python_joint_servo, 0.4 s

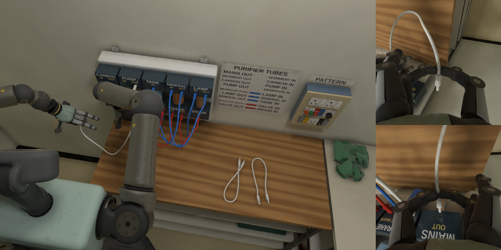R joints 115 1 -127 84 -64 16 81, 607 -47 201, 19 -16 -97, 2 99 -16, 0, tips 0 -9 129, 23 79 145, 0 8 131, -23 79 145. L joints 115 54 -122 115 -46 11 60, 537 172 221, 19 -43 -88, 8 90 -42, 2, tips 0 12 129, 23 -77 145, 0 -7 130, -23 -78 145. Torso joints 774. Base. Camera -132 -415 1329, 56 8 -83, 16 -99 2
right.servo_j([2.010, 0.010, -2.222, 1.458, -1.114, 0.288, 1.407])
right.gripper.move(0.000)
right.move_thumb(0.000, -0.009, 0.129)
right.move_index(0.023, 0.079, 0.145)
right.move_middle(0.000, 0.008, 0.131)
right.move_ring(-0.023, 0.079, 0.145)
left.servo_j([2.010, 0.947, -2.128, 2.006, -0.797, 0.197, 1.054])
left.gripper.move(0.002)
left.move_thumb(0.000, 0.012, 0.129)
left.move_index(0.023, -0.077, 0.145)
left.move_middle(0.000, -0.007, 0.130)
left.move_ring(-0.023, -0.078, 0.145)
torso.move(0.774)
base.move(0.000, 0.000, 0.000)

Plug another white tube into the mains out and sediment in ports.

right.servo_j([1.998, -0.010, -2.238, 1.377, -1.114, 0.318, 1.355])
right.move_thumb(0.000, 0.011, 0.113)
right.move_index(0.023, 0.078, 0.145)
right.move_middle(0.000, -0.023, 0.103)
right.move_ring(-0.023, 0.079, 0.144)
left.gripper.move(0.000)
left.move_thumb(0.000, 0.001, 0.123)
left.move_middle(0.000, 0.009, 0.120)
